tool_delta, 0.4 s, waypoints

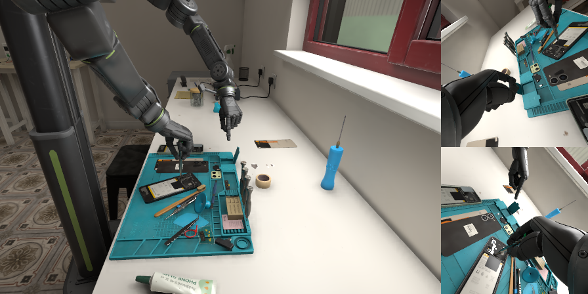R -105 332 599, 0 100 2, 90 -1 43, 2, tips 12 32 104, 20 46 106, 5 46 105, -8 34 52, -18 34 47. L 26 338 781, -6 100 -1, -38 -1 92, 0, tips 28 -65 79, 24 -89 104, 5 -33 54, -8 -32 49, -18 -31 46. Base. Camera 1180, 1 45 89, 100 -2 0

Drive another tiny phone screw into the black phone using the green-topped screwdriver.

R500500494500501472498t501505499i499497499m500498499r500500500l500500500 L500500500500500500500t500500500i500497498m500500500r500500500l500500500 B500500500
